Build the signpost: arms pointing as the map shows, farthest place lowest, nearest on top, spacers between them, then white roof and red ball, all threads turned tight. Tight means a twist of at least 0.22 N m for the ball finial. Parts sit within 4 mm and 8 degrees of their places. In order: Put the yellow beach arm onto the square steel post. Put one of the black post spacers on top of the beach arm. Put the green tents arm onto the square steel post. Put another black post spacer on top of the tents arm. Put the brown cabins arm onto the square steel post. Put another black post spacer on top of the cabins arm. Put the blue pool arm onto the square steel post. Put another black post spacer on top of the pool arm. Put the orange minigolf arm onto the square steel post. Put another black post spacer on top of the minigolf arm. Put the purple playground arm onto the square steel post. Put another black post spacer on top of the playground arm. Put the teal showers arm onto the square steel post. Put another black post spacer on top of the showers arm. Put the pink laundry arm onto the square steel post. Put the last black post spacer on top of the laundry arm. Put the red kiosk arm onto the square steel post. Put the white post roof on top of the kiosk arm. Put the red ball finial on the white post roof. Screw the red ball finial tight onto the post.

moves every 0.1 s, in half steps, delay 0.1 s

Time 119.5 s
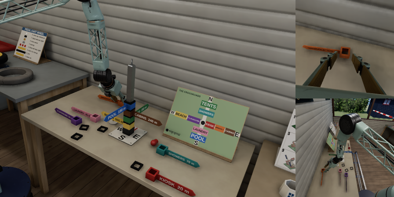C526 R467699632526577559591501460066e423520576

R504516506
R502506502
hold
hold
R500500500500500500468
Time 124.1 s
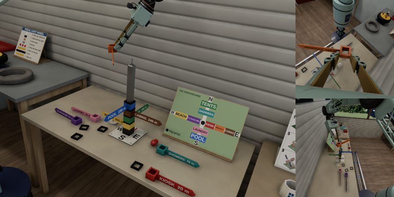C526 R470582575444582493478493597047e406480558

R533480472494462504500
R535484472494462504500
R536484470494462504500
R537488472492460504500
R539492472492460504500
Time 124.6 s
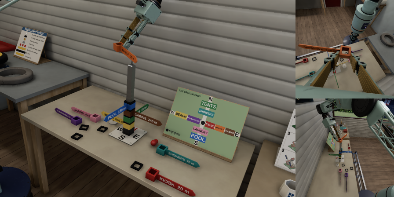C526 R479578567448580471445495584047e410489564

R541494472492460502500
R542498470492462502500
R539502474492462500500
R535508478492466500500
R529512481494472500500
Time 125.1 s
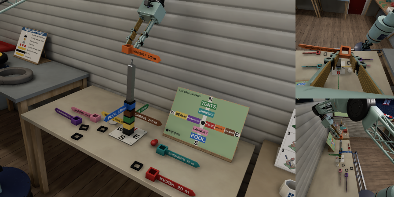C526 R490578559460577451421498561047e412493570

R521516487496482500500
R512518493498490498500
R504512498498494498500
hold
hold
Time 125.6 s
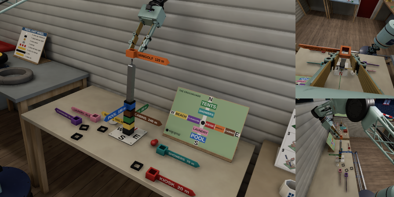C526 R493582557466576445415500553047e411493571

hold
R502512500
R502530500
R502546500
R500552500
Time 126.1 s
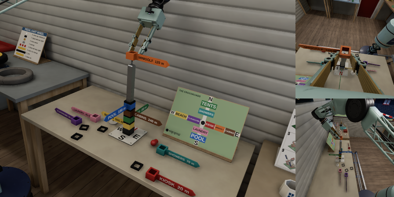C526 R493588557466576445415500553047e412495571

R500546500
R500540500500500500500
R500544502
R500560500
R500580500
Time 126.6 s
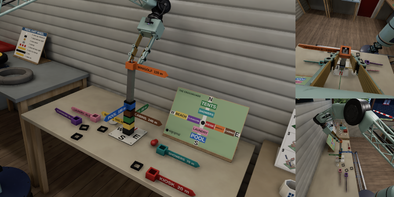C526 R493602557465576445415500553047e415500572

R502594502
R502598502
R500598502
R500596502
R500594502
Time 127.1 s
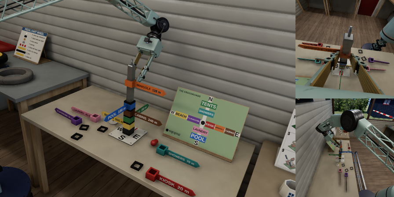C526 R493628557465576445415500553047e421514574

R500584500
R500570500
R500550500
R502528502
R500512502
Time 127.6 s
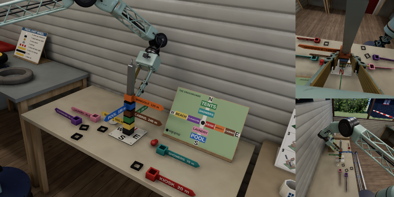C526 R494646557465576445415500553047e424523575

hold
hold
R500500500500500500518
hold
hold
hold
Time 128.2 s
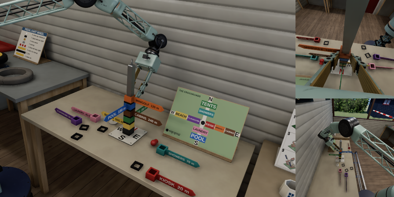C526 R493646557466576445415500553058e424523575

hold
hold
R502494504
R505484512
R500474530502500500500
R489466550504500500500
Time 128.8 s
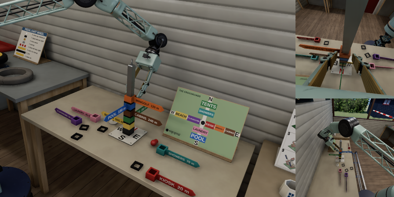C526 R494644558466576445415500553066e424523575

R469470564508502500500
R442484569512502501500
R423502564514502501500
R411514558514504503500
R408526545514504503500
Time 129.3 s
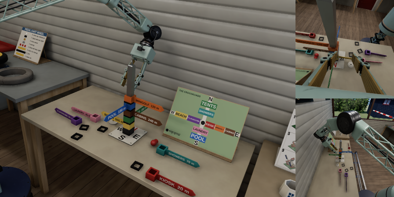C526 R480640576466581452415496553065e415507583

R404536533516504503500
R405542515514502503500
R410550491510500503500
R417558470506500504500
R426560452502498502500
